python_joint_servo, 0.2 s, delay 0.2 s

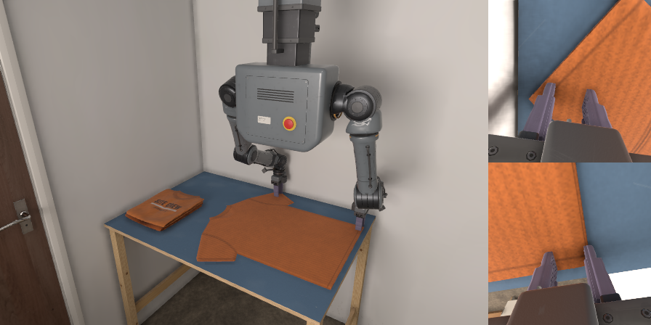R joints 2 9 -9 76 -36 -73 -46, 403 -218 18, 0 0 -100, 100 -1 0, 36. L joints 18 7 -2 54 -24 -71 -68, 504 278 20, 0 0 -100, -100 0 0, 36. Torso joints 636. Base. Camera -1041 -501 892, 78 51 -37, 54 -84 -1
right.servo_j([0.033, 0.165, -0.162, 1.328, -0.630, -1.281, -0.797])
right.gripper.move(0.036)
left.servo_j([0.322, 0.130, -0.037, 0.941, -0.420, -1.233, -1.179])
left.gripper.move(0.036)
torso.move(0.636)
base.move(0.000, 0.000, 0.000)

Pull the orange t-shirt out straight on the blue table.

right.servo_j([0.037, 0.169, -0.172, 1.317, -0.622, -1.271, -0.797])
left.servo_j([0.327, 0.131, -0.042, 0.927, -0.416, -1.223, -1.181])
